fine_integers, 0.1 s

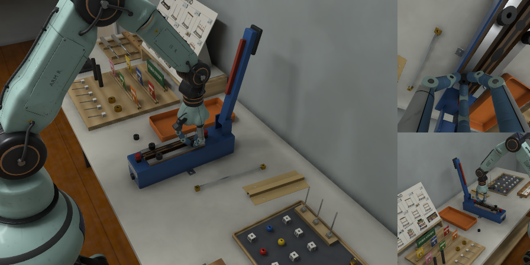R 453 36 102, 0 0 -100, 0 100 0, 14, tips 0 -15 146, 13 8 145, -12 7 146. Base. Camera 13 -769 863, 39 68 -62, 87 -49 0
45287,3638,10180,0,-31393,-34,1375,0,-1492,14574,1322,764,14538,-1247,729,14591,0,0,0

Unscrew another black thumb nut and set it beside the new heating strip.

45286,3636,10285,7723,-30422,-23,56,0,-401,13980,-119,-63,13670,262,-172,13673,0,-1,0
